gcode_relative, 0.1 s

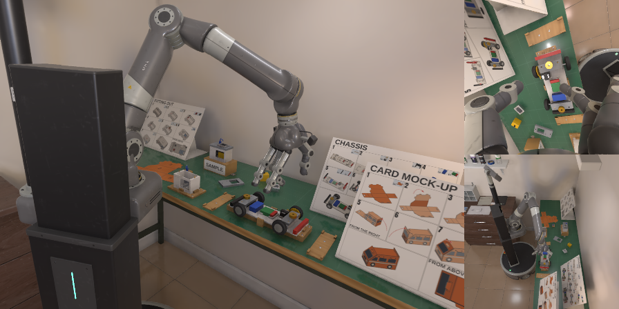R 219 -508 196, 10 -21 -97, -66 72 -22, 70, tips 0 -48 174, 30 125 157, 0 46 176, -30 124 157. Base. Camera -641 -450 539, 93 15 -33, 19 -98 7

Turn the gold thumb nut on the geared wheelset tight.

G91 G1 X0.2 Y1.1 Z2.1 A-1.0 B0.7 C3.9 S70.2
